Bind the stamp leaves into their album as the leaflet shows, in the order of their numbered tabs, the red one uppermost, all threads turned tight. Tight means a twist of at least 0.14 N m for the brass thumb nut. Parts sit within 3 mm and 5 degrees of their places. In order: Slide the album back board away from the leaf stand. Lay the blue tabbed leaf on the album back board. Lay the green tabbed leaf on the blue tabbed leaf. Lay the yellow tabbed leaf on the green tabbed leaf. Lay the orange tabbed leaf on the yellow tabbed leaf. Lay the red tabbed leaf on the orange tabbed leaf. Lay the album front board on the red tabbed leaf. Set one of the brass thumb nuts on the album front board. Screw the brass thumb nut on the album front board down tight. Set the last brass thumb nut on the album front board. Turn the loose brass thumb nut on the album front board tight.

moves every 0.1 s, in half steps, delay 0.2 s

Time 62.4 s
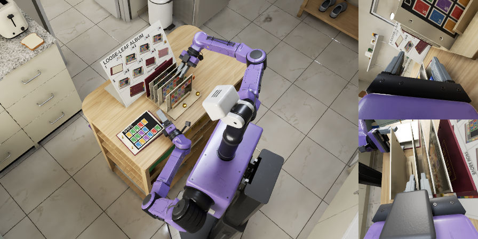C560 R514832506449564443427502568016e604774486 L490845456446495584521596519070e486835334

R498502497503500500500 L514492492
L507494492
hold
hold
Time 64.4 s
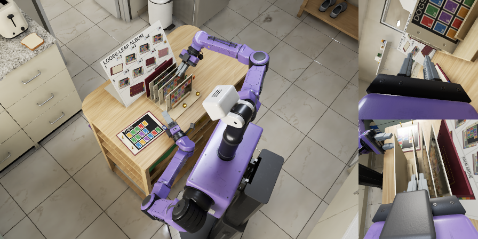C560 R513825505448565444427500569008e607776484 L495837452449485585510597524030e485835332

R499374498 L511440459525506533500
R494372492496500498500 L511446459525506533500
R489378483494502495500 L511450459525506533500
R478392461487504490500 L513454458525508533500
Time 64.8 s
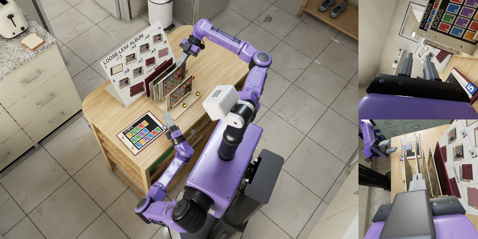C560 R513804505448565445427500569002e608776484 L497826445458462582492592538030e479833328

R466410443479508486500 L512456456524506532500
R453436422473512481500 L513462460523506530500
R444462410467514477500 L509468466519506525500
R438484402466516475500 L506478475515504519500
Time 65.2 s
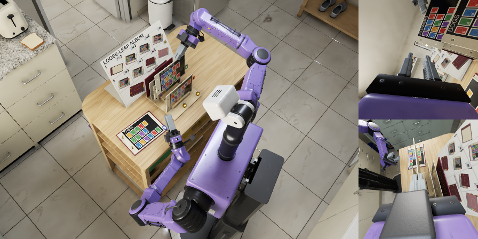C560 R509785498450563441430512571002e605770485 L499818437471443577476582552030e474830325

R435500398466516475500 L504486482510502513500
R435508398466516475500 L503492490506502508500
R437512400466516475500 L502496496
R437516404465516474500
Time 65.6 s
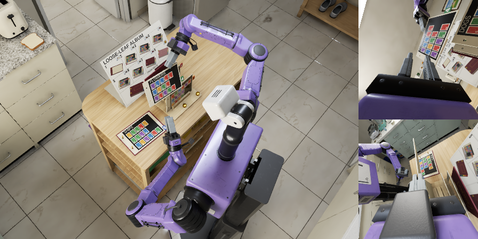C560 R497782480454558433441537572002e600764486 L500814432480434572468574559030e470827323

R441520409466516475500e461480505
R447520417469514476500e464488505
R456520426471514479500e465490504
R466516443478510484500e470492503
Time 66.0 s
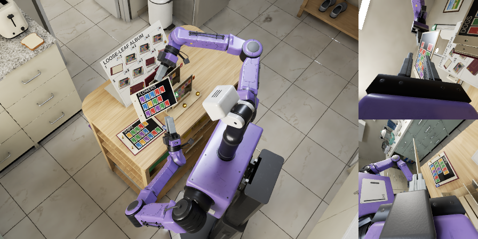C560 R486785462456550426456560567002e594759487 L500813432481433572468573560030e470827323

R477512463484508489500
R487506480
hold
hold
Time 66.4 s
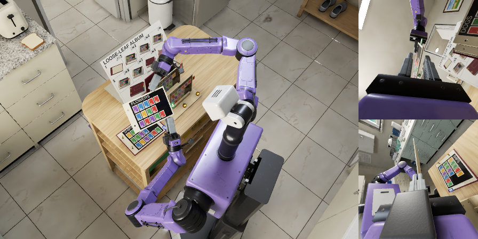C560 R480788452456545422467573560002e588758487 L500813432481433572468573560030e470827323

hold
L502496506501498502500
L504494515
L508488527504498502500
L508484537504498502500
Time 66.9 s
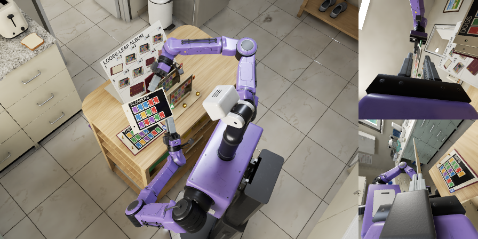C560 R480788452456544422467573560002e587757487 L500813433481433571467573560030e470827324

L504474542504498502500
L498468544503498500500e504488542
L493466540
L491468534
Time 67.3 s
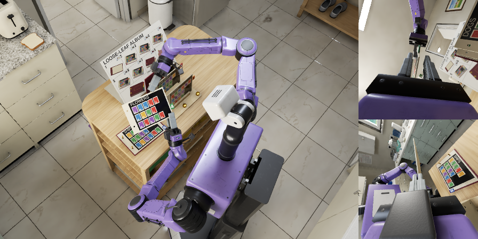C560 R480788452456544422467573560002e587757487 L502810439481431569465571561030e473827330

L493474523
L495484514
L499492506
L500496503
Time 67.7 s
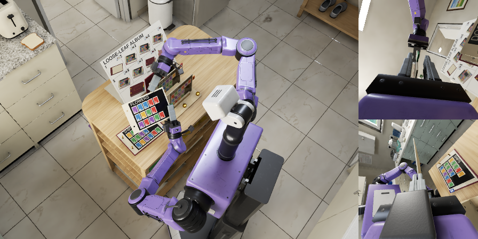C560 R480788452456544422467573560002e587758487 L500805445480430569465571562030e472825335

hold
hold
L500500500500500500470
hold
